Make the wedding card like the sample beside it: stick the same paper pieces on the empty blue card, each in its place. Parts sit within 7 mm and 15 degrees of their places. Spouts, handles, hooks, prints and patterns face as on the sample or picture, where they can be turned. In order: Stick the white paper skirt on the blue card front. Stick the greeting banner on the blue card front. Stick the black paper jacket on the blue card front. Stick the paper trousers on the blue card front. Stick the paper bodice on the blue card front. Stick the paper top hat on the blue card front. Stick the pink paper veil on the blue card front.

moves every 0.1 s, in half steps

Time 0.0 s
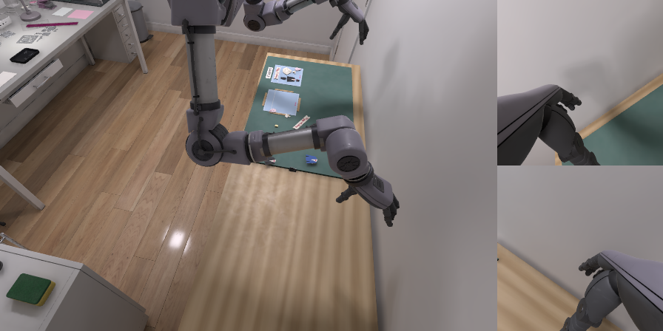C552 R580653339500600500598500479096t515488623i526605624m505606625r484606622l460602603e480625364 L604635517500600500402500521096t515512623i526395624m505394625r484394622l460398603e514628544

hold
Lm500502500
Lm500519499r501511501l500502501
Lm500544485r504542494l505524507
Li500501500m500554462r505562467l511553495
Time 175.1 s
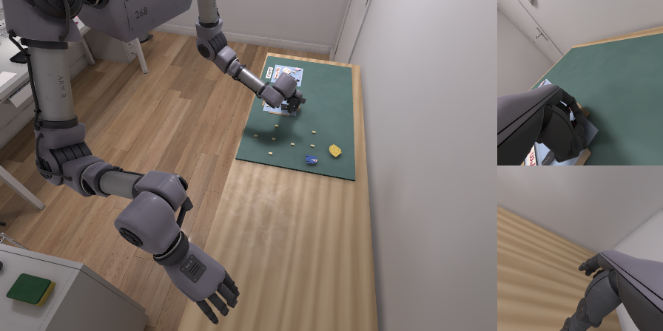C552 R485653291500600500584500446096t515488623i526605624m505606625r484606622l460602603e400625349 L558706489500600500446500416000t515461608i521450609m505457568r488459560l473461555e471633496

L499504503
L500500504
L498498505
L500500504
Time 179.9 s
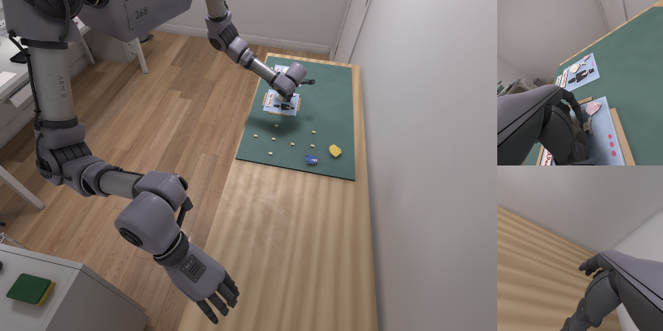C552 R485653291500600500584500446096t515488623i526605624m505606625r484606622l460602603e400625349 L553705511500600500513500401011t515472608i522435610m505457574r489460566l473463559e481630506

L500508500
L500504504
L501500506
L501500506
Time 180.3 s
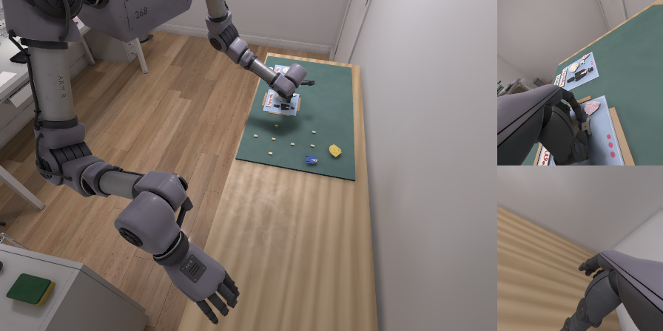C552 R485653291500600500584500446096t515488623i526605624m505606625r484606622l460602603e400625349 L553706512500600500513500401011t515472608i522435610m505457574r489460566l473463559e481630506

L502500504
hold
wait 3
L501500502
hold
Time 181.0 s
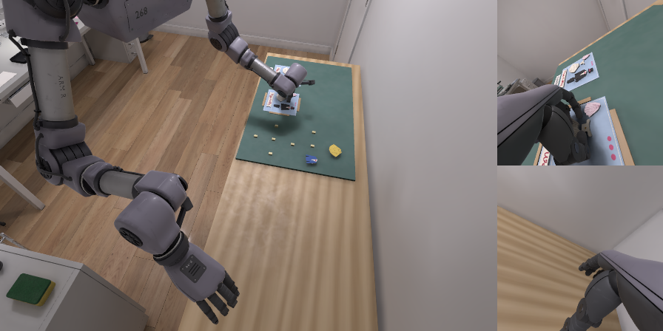C552 R485653291500600500584500446096t515488623i526605624m505606625r484606622l460602603e400625349 L553706512500600500513500401011t515472608i522435610m505457574r489460566l473463559e482630506

hold
hold
L499490498
L498482496
L504484500501504502500
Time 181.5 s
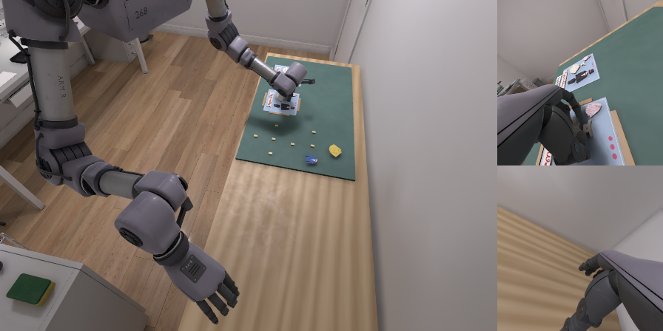C552 R485653291500600500584500446096t515488623i526605624m505606625r484606622l460602603e400625349 L553704512500600500513500401011t515472608i522435610m505457574r489460566l473463559e481629507

L517492508501508502500
L535498520502516499500
L544500527502524499500
L536502524500522500500
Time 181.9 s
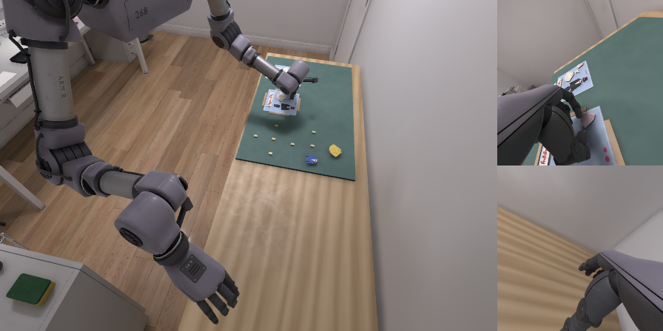C552 R485653291500600500584500446096t515488623i526605624m505606625r484606622l460602603e400625349 L558703515500600500505500400011t515472608i522435610m505457574r489460566l473463559e484629509

L526504515500514500500
L512510508
L503514501
L500512500
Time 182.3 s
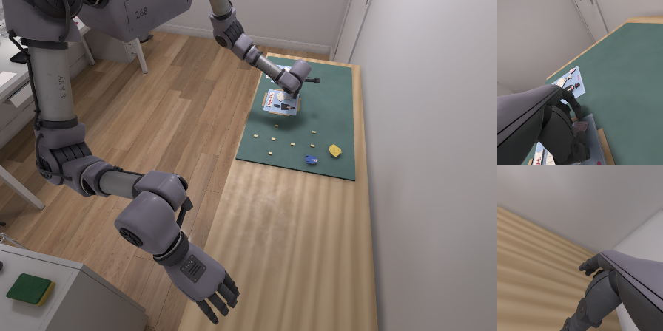C552 R485653291500600500584500446096t515488623i526605624m505606625r484606622l460602603e400625349 L562705517499600501496501400011t515472608i522435610m505457574r489460566l473463559e486628509

L499508498
L498502496
L498502494
L496500495
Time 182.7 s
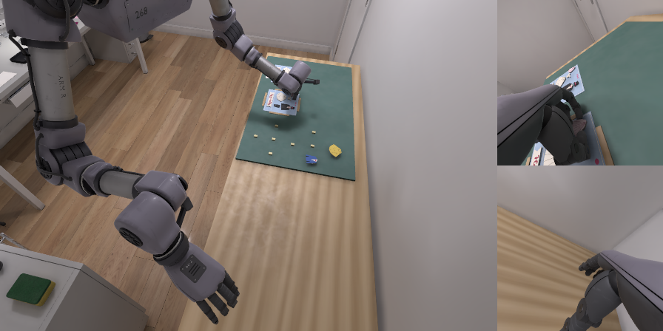C552 R485653291500600500584500446096t515488623i526605624m505606625r484606622l460602603e400625349 L562706517500600501496501400011t515472608i522435610m505457574r489460566l473463559e486629508

L498500496
hold
hold
hold
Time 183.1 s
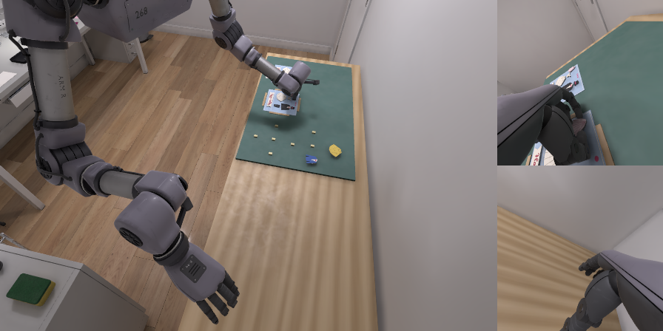C552 R485653291500600500584500446096t515488623i526605624m505606625r484606622l460602603e400625349 L562706516500600501496501400011t515472608i522435610m505457574r489460566l473463559e486629508

L500490500t500498500i500502500
L499482503t500495500i499505500
L494484502500496500500
L487494501500492500500i499505500
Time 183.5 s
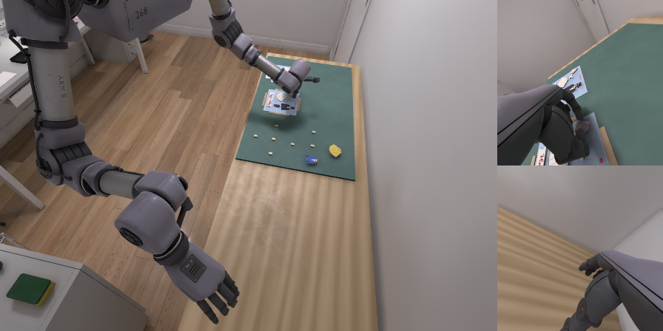C552 R485654291500600500584500446096t515488623i526605624m505606625r484606622l460602603e400625349 L561703517500600501498501400004t515468609i522440610m505457574r489460566l473463559e485628509

L484500498500488500500t500498500i499505500
L485504500497488499500t500498500i499505500
L489504500t500497500i499505500
L496502502500498500500t500496500i499505500
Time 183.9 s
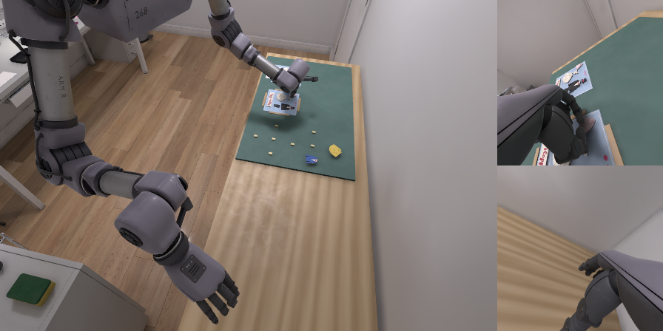C552 R485653291500600500584500446096t515488623i526605624m505606625r484606622l460602603e400625349 L558704517500600500504500400000t515465609i521446610m505457574r489460566l473463559e484628510

Lt500496500i499505500
Lt500496500
L500504500t500496500
L500506500t500495499
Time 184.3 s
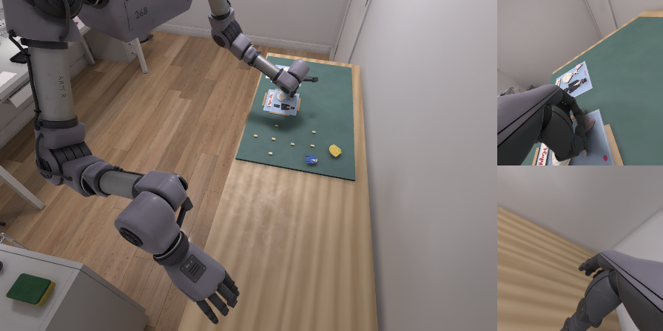C552 R485653291500600500584500446096t515488623i526605624m505606625r484606622l460602603e400625349 L558704517500600500504500400000t515461609i521450610m505457574r489460566l473463559e484628510

L499508498t501499498i500502498
L498506501t501498498i500503497m500500497r500500498l500500498
L498506501i500503498r500500497
L498506501t501496499i500503498m500500497r500500497l500500498
Lt501496499i500504498m500500497r500500497l500500498
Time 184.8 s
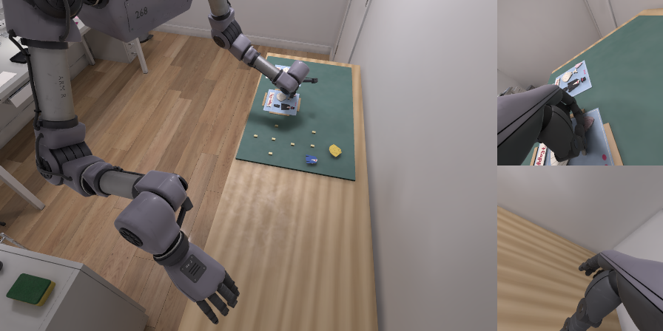C552 R485653291500600500584500446096t515488623i526605624m505606625r484606622l460602603e400625349 L558705517500600500504500400000t515460608i521451609m505457571r489460564l473463557e484628509

Lm500500497r500500497l500500498
Lm500500497r500500497l500500498
Lm500500497r500500497l500500498
Lm500500497r500499498l500499498
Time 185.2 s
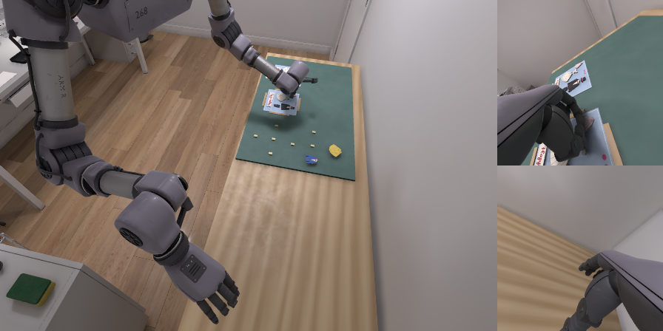C552 R485654291500600500584500446096t515488623i526605624m505606625r484606622l460602603e400625349 L558706517500600500504500400000t515460608i521451609m505457567r489460560l473463555e484628509

Lr500499498
Lm500499498l500499499
L497506499r500499499l500499499
L497508499
Ll500499499
hold
hold
L497510499
L496512500
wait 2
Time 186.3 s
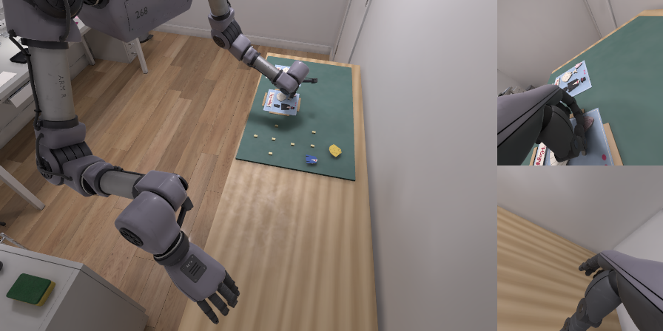C552 R485654291500600500584500446096t515488623i526605624m505606625r484606622l460602603e400625349 L558706517501600500504500400000t515461607i521451608m505456565r488458558l472460552e484628509

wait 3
L497508499
L497506499
hold
L497504499
L497502499
L500502500
L500502500
hold
L500500500
hold
hold
L500500500
L500496500
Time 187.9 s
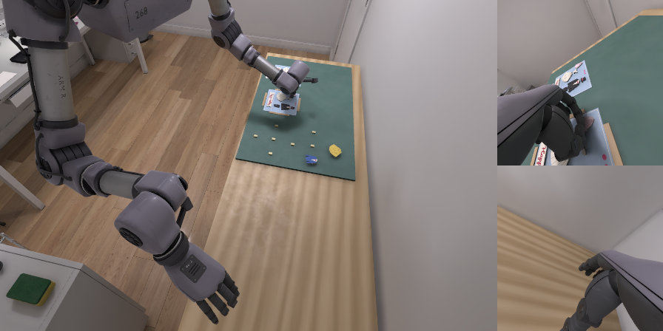C552 R485653291500600500584500446096t515488623i526605624m505606625r484606622l460602603e400625349 L558705517500600500504500400000t515460608i521451609m505456565r488458558l472460552e484628509

L500494500
Lt501496498
hold
hold
L500496500t501498498i500502498m500500501
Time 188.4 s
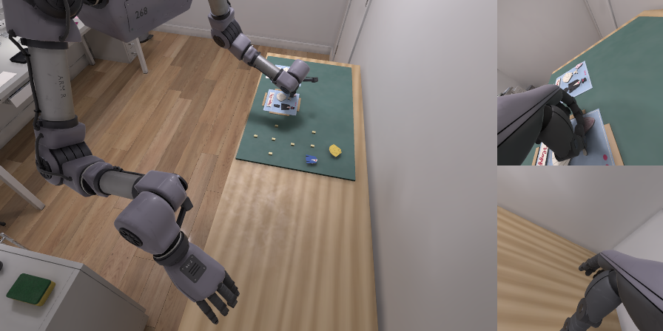C552 R485653291500600500584500446096t515488623i526605624m505606625r484606622l460602603e400625349 L558705517500600500504500400000t515460608i521451609m505456565r488458558l472460552e484628509

L500494500t500503500i500495500m500501504r500501503l500501503
L507492501500504500500t500509501i501488501m500500506r500502507l501502506
L513494501500510500500t500511502i501486501m500500506r500502507l501502506
L520500500500512500500t500508500m500500506r500501505l500501504
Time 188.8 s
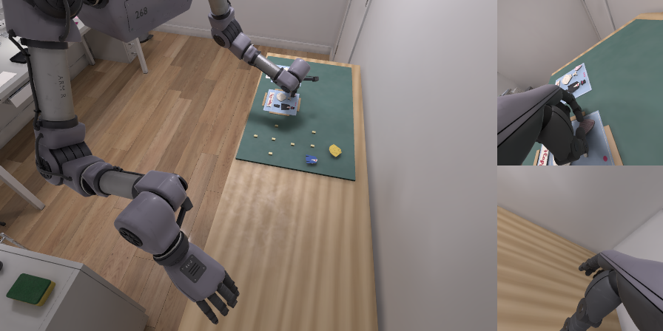C552 R485653291500600500584500446096t515488623i526605624m505606625r484606622l460602603e400625349 L560703517500600500501500400005t515468609i522440610m505456570r489460564l473462557e484628510

L518506501500512500500l500500502
hold
hold
hold
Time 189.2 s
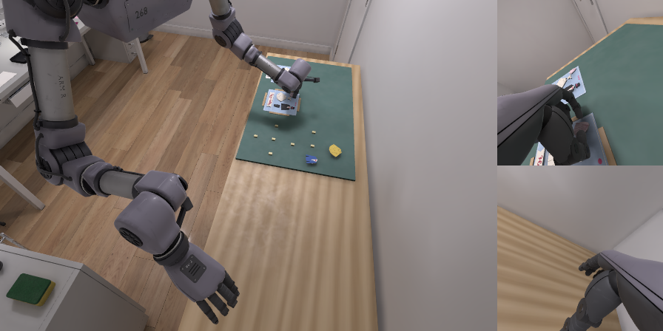C552 R485653291500600500584500446096t515488623i526605624m505606625r484606622l460602603e400625349 L562704517500600500496500400010t515471608i522436610m505456574r489460566l473462559e485628510

L502502499
L503508501
L500512500
L500512500
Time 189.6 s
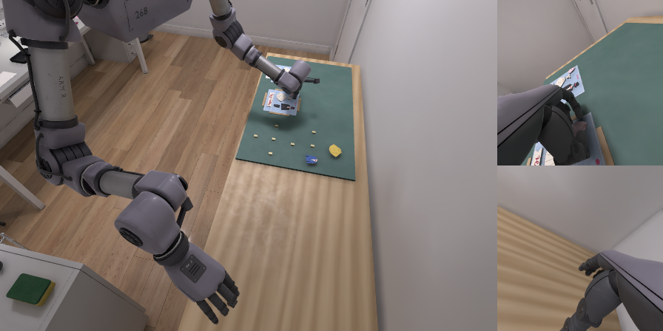C552 R485653291500600500584500446096t515488623i526605624m505606625r484606622l460602603e400625349 L562705517500600500496500400010t515471608i522436610m505456574r489460566l473462559e486628509

hold
L498502496
L496500495
L496502495
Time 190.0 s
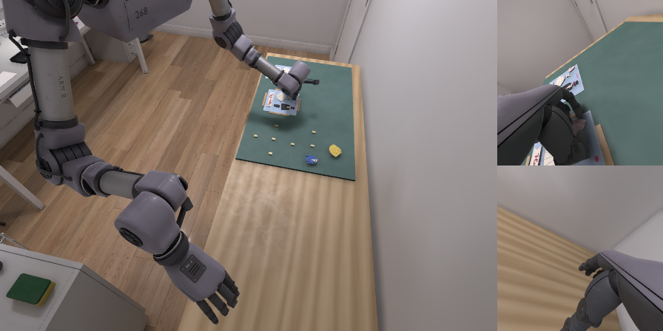C552 R485653291500600500584500446096t515488623i526605624m505606625r484606622l460602603e400625349 L562706516500600500496500400010t515471608i522435610m505456574r489460566l473462559e486629508

L498502496
hold
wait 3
L499500498
Li500500499
